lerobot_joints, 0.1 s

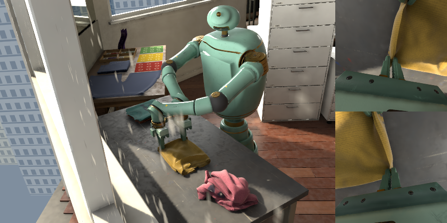R joints 91 -15 -108 62 116 -86 103, 449 131 833, -1 1 -100, 0 -100 -1, 4. L joints 82 19 -87 66 106 -99 -103, 579 132 833, -1 1 -100, 1 100 1, 8. Torso joints 300. Base. Camera 1070 1258 1676, -38 -80 -47, -88 47 -8
{"right_j1.pos": 90.5, "right_j2.pos": -15.2, "right_j3.pos": -107.7, "right_j4.pos": 61.6, "right_j5.pos": 115.7, "right_j6.pos": -85.9, "right_j7.pos": 102.9, "right_grip.pos": 4, "left_j1.pos": 81.7, "left_j2.pos": 19.3, "left_j3.pos": -86.6, "left_j4.pos": 65.8, "left_j5.pos": 106.3, "left_j6.pos": -98.7, "left_j7.pos": -103.1, "left_grip.pos": 7, "t1.pos": 300.0, "forward.pos": 0.0, "left.pos": 0.0, "turn_left.pos": 0.0}

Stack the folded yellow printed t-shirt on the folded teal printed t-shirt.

{"right_j1.pos": 92.4, "right_j2.pos": -14.8, "right_j3.pos": -106.7, "right_j4.pos": 63.1, "right_j5.pos": 117.5, "right_j6.pos": -87.6, "right_j7.pos": 104.0, "right_grip.pos": 0, "left_j1.pos": 83.3, "left_j2.pos": 20.2, "left_j3.pos": -86.2, "left_j4.pos": 67.3, "left_j5.pos": 108.2, "left_j6.pos": -100.8, "left_j7.pos": -101.7, "left_grip.pos": 7, "t1.pos": 300.1, "forward.pos": 0.0, "left.pos": -0.1, "turn_left.pos": 0.0}
